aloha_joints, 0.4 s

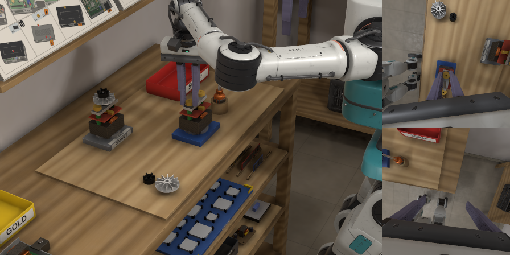R joints 106 43 -83 119 -70 100 -101, 355 -153 205, 0 0 -100, 0 -100 0, 128. L joints 98 50 -93 95 96 -93 151, 486 263 127, 0 0 -100, 97 26 0, 20. Torso joints 361. Base. Camera -198 1517 955, 40 -74 -54, -89 -46 -3
[1.718, 0.865, -1.615, 1.665, 1.672, -1.631, 2.632, 0.16, 1.859, 0.752, -1.447, 2.084, -1.226, 1.740, -1.765, 1.00, 0.361, 0.000, 0.000, 0.000]

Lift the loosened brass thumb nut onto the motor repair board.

[1.730, 0.865, -1.632, 1.666, 1.679, -1.621, 2.441, 0.28, 1.858, 0.752, -1.448, 2.084, -1.227, 1.739, -1.765, 1.00, 0.362, 0.000, 0.000, 0.000]
